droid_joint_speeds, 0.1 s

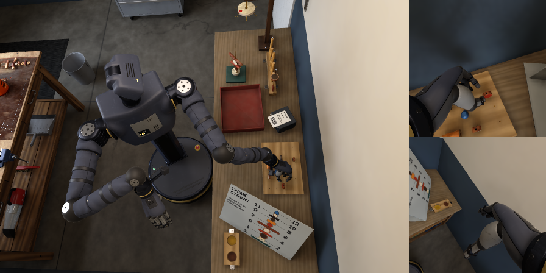R joints 93 31 -68 116 -115 105 -104, 497 -74 1262, 0 0 -100, 100 0 0, 96, tips 15 -12 123, 21 106 124, 4 106 125, -13 107 122, -28 104 102. L joints 83 2 138 82 -15 -34 -73, 551 513 867, 38 -17 -91, -39 -92 1, 12, tips 15 -28 125, 15 -66 125, 7 -43 74, -10 -40 66, -21 -39 60. Torso joints 825. Camera 783 125 2424, -39 7 -92, 43 90 -12

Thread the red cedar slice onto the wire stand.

[0.00, 0.00, 0.00, -0.01, 0.00, -0.01, -0.01, 0.00, 0.000, 0.000, 0.000, 0.000, 0.000, 0.000, 0.000, 0.000, 0.000, 0.000, 0.000, 0.000, 0.000, 0.000, 0.000, -0.04, 0.02, 0.00, -0.08, 0.00, 0.04, 0.01, 0.88, 0.000, 0.000, 0.000, 0.000, 0.000, 0.000, 0.000, 0.000, 0.000, 0.000, 0.000, 0.000, 0.000, 0.000, 0.000, 0.000]
